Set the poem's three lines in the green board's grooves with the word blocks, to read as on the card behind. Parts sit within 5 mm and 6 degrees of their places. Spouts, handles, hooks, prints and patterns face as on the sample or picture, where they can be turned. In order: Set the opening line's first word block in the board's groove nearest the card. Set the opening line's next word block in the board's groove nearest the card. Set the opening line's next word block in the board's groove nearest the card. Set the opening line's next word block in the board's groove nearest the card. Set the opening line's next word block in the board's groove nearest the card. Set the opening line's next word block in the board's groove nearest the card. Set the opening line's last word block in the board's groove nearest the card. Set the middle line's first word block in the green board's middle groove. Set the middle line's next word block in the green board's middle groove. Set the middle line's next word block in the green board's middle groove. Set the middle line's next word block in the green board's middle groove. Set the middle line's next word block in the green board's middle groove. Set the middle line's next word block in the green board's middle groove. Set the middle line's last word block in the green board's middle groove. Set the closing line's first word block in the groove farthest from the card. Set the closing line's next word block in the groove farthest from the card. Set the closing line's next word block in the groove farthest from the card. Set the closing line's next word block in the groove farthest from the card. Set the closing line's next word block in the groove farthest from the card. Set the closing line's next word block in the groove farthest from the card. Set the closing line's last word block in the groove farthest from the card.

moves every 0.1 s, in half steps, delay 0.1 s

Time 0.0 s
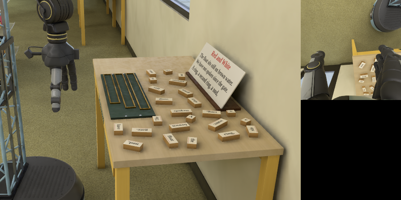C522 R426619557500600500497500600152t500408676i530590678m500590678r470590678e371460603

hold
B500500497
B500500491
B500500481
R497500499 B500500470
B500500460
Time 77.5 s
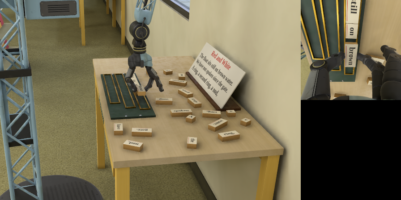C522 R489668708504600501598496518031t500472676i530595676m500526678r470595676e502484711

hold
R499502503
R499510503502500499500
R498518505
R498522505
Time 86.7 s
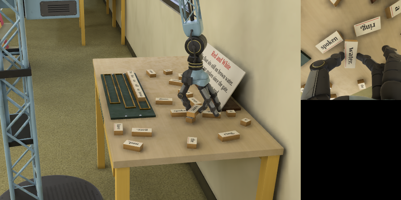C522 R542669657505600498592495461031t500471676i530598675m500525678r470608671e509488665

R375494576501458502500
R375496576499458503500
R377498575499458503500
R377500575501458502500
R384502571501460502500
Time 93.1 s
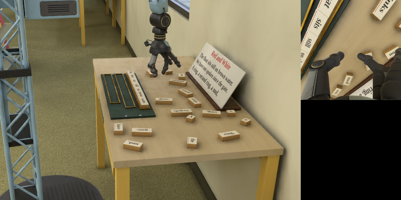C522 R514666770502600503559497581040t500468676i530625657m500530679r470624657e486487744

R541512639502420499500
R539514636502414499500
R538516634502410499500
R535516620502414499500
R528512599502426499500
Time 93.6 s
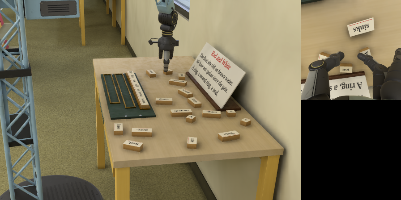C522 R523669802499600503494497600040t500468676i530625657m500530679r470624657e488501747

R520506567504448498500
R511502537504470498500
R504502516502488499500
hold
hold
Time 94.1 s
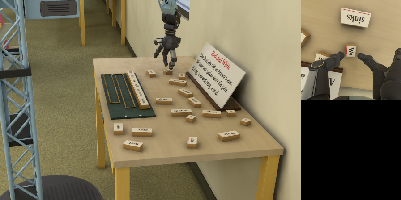C522 R527671814498600503461497592040t500468676i530625657m500530679r470624657e490513748

R499500498502500499500
R498498501
hold
hold
R499510498501498502500t500499500
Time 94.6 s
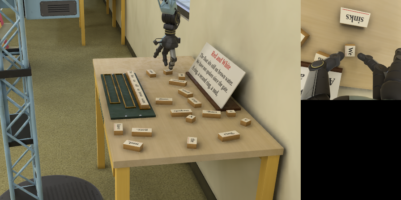C522 R527671815499600504461496592040t500468676i530625657m500530679r470624657e490513748

R498520496501496502500t500496500m500504500
R498530496501494502500
R498534496
R500528496500498500500m500501499
R501520497
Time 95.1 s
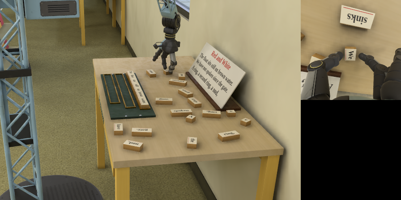C522 R526677814498600504458495591047t500464676i530625657m500534679r470624657e491518748

hold
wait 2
R500500500
Rt500502500m500499500
Rt500505500m500496500
Rt500505500
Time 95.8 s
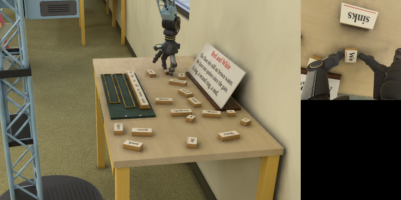C522 R526679814498600504458496591046t500465676i530625657m500534678r470624657e491520748

Rt500505500m500496500
Rt500505500m500496500
Rt500505500m500496500
Rt500505500m500496500
Rt500501500m500499500
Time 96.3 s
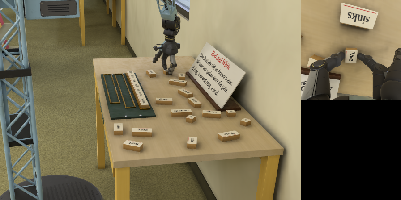C522 R526679814498600504458496591033t500472676i530625657m500528678r470624657e491520748

Rt500504498i500497503m500493498r500497502
Rt500507497i500493506m500488496r500493506
R500498500t500508497i500493506m500487496r500492506
R500492500t500508497i500492506m500487496r500492506
R499486498t500508498i500492506r500492506
R494476497500504500500i500492506r500492505
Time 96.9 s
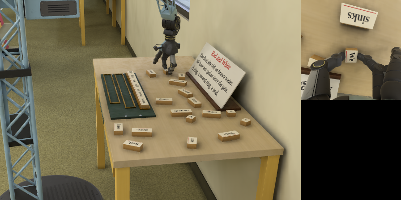C522 R526678814498600504458496591031t500473675i530616664m500527677r470615664e491519748

R486470494500512500500i500492505r500492505
R462468489500528500500i500492505r500492505
R437470479500546500500i500493504r500492505
R407476470500566500500i500492504r500492504
R389482462498580501500r500492504
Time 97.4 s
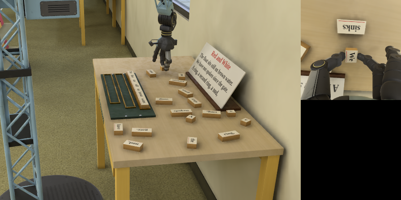C522 R517671811499600505482495598031t500473675i530604672m500527677r470603672e484503753

R377490457498590501500i500494503r500493504
R374492456498594501500i500494503
R372494455498596501500
R370494456498596501500
R373498457498596501500
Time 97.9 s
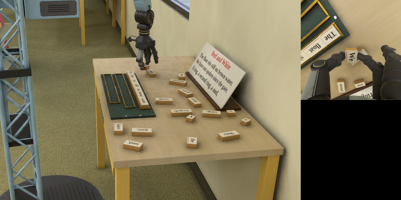C522 R486668800503600504559495581031t500473675i530595676m500527677r470595676e460488769

R377500461497592499500
R395502465497578499500
R415502473498560501500
R448500483499538503500
R472500490498520501500
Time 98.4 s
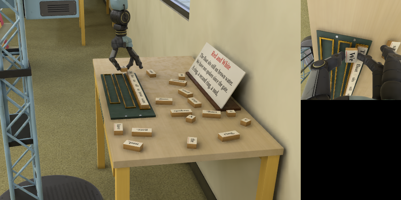C522 R459668791505600501597495524031t500473675i530595676m500527677r470595677e443485778

R490500498
hold
hold
hold
R499508498503500501500
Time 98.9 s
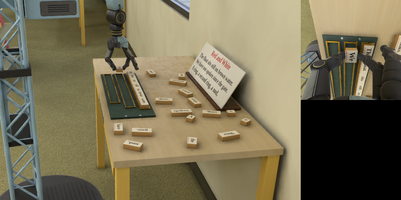C522 R457668791505600500598495519031t500473675i530595676m500527677r470595677e441485779

R498518501505500502500
R500526500
R501526502
R497522504
R500518504
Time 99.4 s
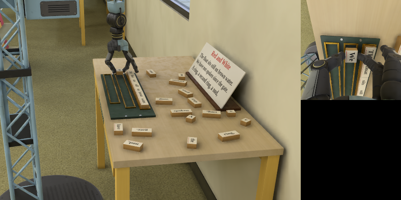C522 R456674791504600502598496519031t500473675i530595676m500527677r470595677e446490779

R502512504
R499510503
R499508503
R500506500
R500504500
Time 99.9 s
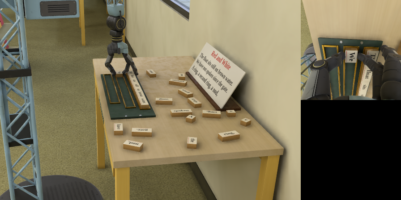C522 R456676792504600502598496519031t500473676i530595676m500527677r470595677e446492780

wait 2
Rt500504499m500493499
Rt500499500m500499500
Rm500501500
Rt500499500
Rt500499500m500501500
Rt500499500m500501500
R500498500t500498500m500502500
R502492499
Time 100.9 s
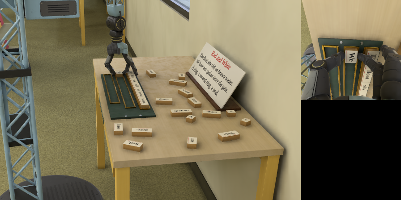C522 R456677792504600503598495519035t500470676i530595676m500528677r470595677e446493780

R502482499m500502500
R501472497t500498500i500507497m500501500r500507497
R500468487t500499500i500509496m500499500r500508496
R502468470t500499500i500516491m500499500r500516491
R505472438500502500500i500515491r500515490
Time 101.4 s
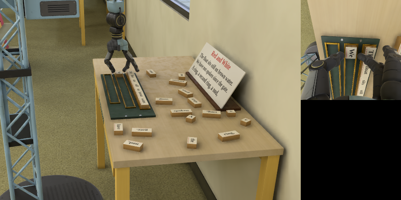C522 R456671790504600503598495519038t500468676i530602673m500530677r470601674e445488778

R507480403i500514490r500515490
R508488375500502500500i500511492m500501500r500513490
R510492358500502500500i500509492m500501501r500510492
R512494348498504501500i500510491
R510494345r500503497
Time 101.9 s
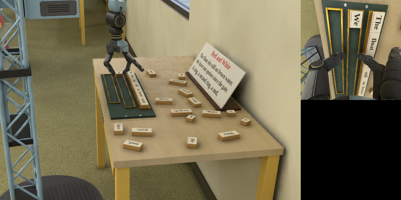C522 R459667762505600503598495517039t500468676i530619662m500530678r470622659e461482766

R510496345498504501500i500503497
R511496347i500503497r500501499
R511498347500504500500
R511500347500504500500i500503497
R510500345
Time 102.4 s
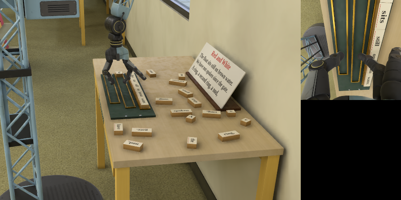C522 R461666719505600502599495514039t500468676i530619662m500531678r470625657e491488735

R510500345498504501500i500503497
R510500349i500503497
R511502351
R509506352498502501500
R510508354498504501500i500506495
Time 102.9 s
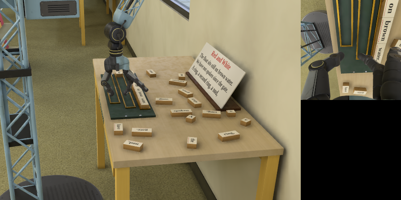C522 R464666680504600502599495512039t500468676i530615665m500531678r470625657e508494700

R510510354i500506495
R510512354499504498500
R510514354499504498500i500505496
R511514356i500505496
R510512361498504501500i500505496
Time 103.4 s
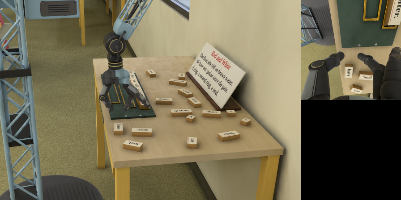C522 R466669647505600502599495510039t500468676i530620662m500531678r470625657e512497668

R507508383i500504496
R506504413
R505502450i500503497
R504502478i500505496
R502500495
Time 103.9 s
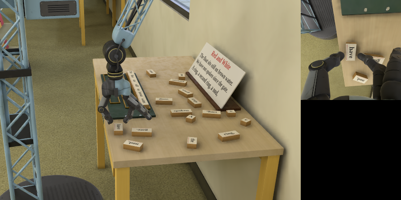C522 R468671623504600501600495508039t500468676i530622659m500531678r470625657e507495640

Ri500502498
hold
hold
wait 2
R499500503
hold
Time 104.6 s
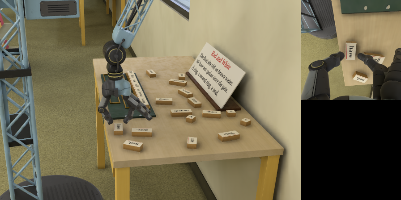C522 R468671623504600501600495508039t500468676i530624657m500531678r470625657e507495640

hold
R501500502
hold
Rt500499500
R500506500t500496500m500503500
R502516499
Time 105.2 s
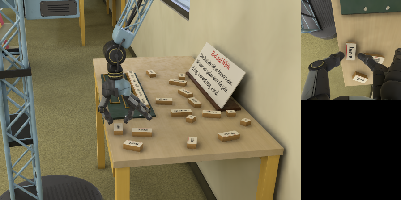C522 R468671624504600501600495508041t500467676i530624657m500531678r470625657e507496640

R502526499
R502532499t500498500
R500528500
R500520500
R500512500
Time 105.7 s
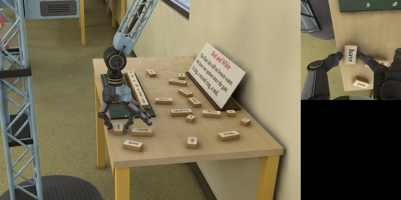C522 R468678624504600501600496508046t500464676i530624657m500534678r470625657e509503640

hold
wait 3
Rm500499500
Rt500504500m500495500
Rt500505500m500494500
Rm500494500
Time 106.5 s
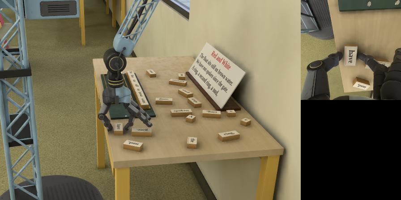C522 R468679624504600501600495508042t500465676i530624657m500531678r470625657e509504640

Rt500505500m500494500
Rt500505500m500494500
Rt500501500m500498500
Rt500502499i500499501m500495498r500499501
Rt500505498i500494505m500490496r500493506
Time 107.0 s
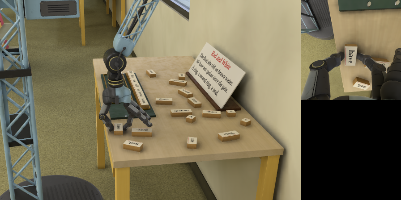C522 R468679624505600501600495508033t500469676i530624657m500526679r470624657e509504640

Rt500509497i500493506m500486495
Ri500492506r500492506
R500494500i500492506r500492506
R500488500i500492506r500492506
R500480504i500492505r500492505
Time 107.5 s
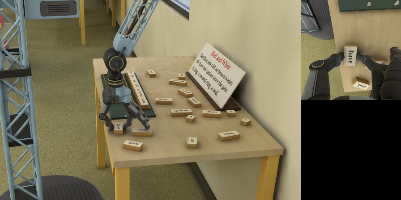C522 R468678624505600501600495508031t500470675i530613666m500524678r470613666e509503640

R498472513i500492505r500492505
R497468536i500492505r500492505
R496468564500498500500i500492505r500492505e511476576
R494478599i500492504r500492504e519490612
R494486624498496501500e519498637
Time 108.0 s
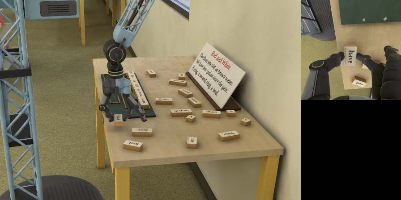C522 R467671636505600501599495509031t500470675i530600674m500524678r470600674e510497654

R492492638i500496502r500496502e512504650
R492494645500496500500i500496501r500496501
R491496648
R492496645500496500500
R492496645
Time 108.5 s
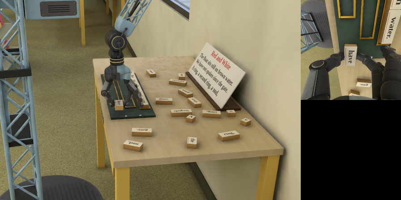C522 R465669672504600500599496512031t500470675i530594676m500524678r470594676e510497693

R493496647502496499500
R491496648502496499500
R490496646
R492496645500496500500
R492498645
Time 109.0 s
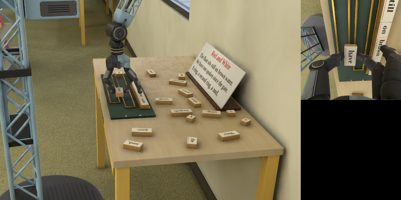C522 R463668710505600500599495515031t500470675i530594676m500524678r470594676e496491729

R492498645500496500500
R493498647
R492500645502496499500
R492500645
R492500642500496500500
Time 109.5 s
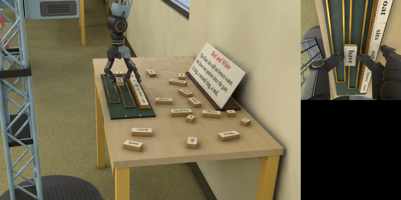C522 R461668747505600500598495517031t500470675i530594676m500524678r470594676e474485756

R493500640
R493502622
R496500598502498499500
R497500563
R497500533
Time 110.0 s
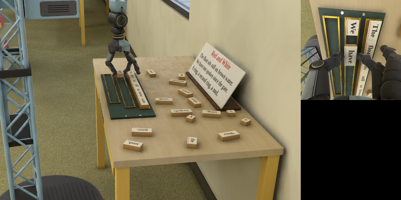C522 R460668774505600500598496519031t500470675i530594676m500524678r470594676e456484770

R499500512
hold
hold
hold
R500500500
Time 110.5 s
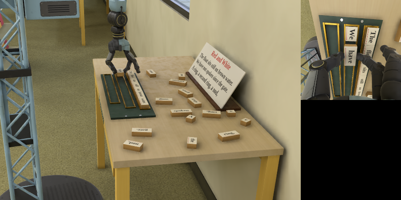C522 R459669777505600501598495519031t500470675i530594676m500524678r470594676e453484772

R502500499
hold
R501500497
R501500497
hold
hold
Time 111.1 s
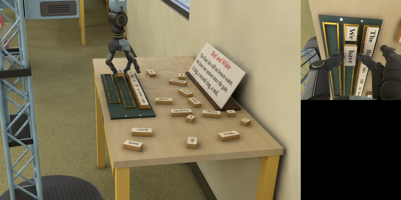C522 R460669777505600501598495519031t500470675i530594676m500524678r470594676e453484772

R499506503501500502500
R500512504501502502500
R500520504501502502500
R498522505
R499522507
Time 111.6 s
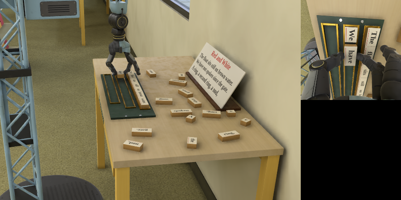C522 R460672777504600501598496518031t500470675i530594676m500524678r470594676e455486772

R498518505
R499516503
R499512503
R501510502
R500508500
